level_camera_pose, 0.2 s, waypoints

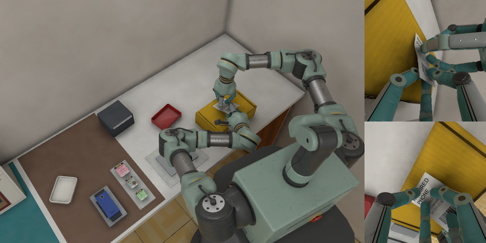R 182 1090 843, 0 100 0, 64 0 -77, 20, tips 0 -18 147, 15 9 146, -15 9 146. L 218 1086 793, -11 42 90, -35 -86 36, 0, tips 0 12 145, 5 0 146, -6 -1 146. Base. Camera 1195, 0 83 56, 100 0 0
R545773461500600500564500423020t500500500i500500500m500500500 L555771448489542590465414536000t500500500i500500500m500500500 B500500500

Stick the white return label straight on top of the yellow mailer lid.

R546776461500600500564500423020i501500500 Lt500494497i489504494m511504493
